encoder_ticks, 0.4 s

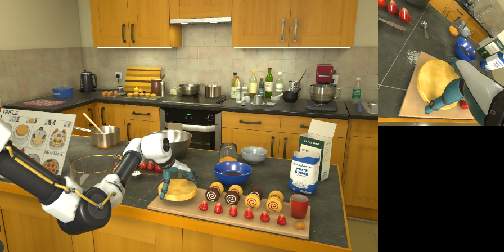R joints 23 28 82 14 -71 22, 543 -469 48, 0 0 -100, 90 -43 0, 96, tips 22 -13 122, 25 138 103, 2 129 119, -17 139 103, -29 108 100. Torso joints 446. Base. Camera -482 -712 557, 95 18 -25, 18 -98 -1
2315,2372,2976,2203,1237,2296,96,22,-13,122,25,138,103,2,129,119,-17,139,103,-29,108,100,446,0,0,2048

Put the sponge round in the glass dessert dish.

2318,2376,2990,2206,1221,2299,96,23,1,126,25,138,103,3,115,126,-17,138,104,-29,108,100,446,0,0,2048
